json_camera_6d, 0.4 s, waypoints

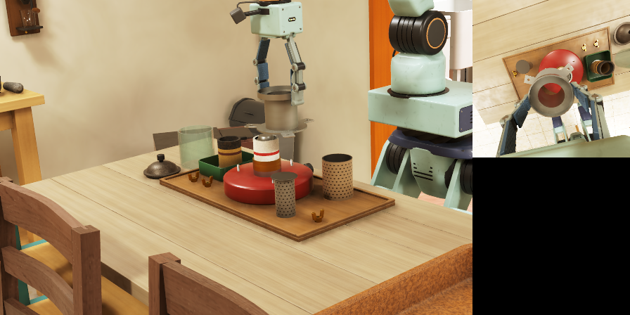R 89 -129 1525, 7 96 29, -60 -19 78, 93. Base. Camera 547, -7 -96 -29
{"arm": {"position": [0.089, -0.129, 1.525], "rotation": [-0.798, 0.226, -0.559, -0.599, -0.189, 0.778], "gripper": 0.093}, "base": [0.000, 0.000, 0.000]}

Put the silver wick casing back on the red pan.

{"arm": {"position": [0.056, -0.125, 1.559], "rotation": [-0.798, 0.224, -0.559, -0.598, -0.194, 0.777], "gripper": 0.084}, "base": [0.000, 0.000, 0.000]}
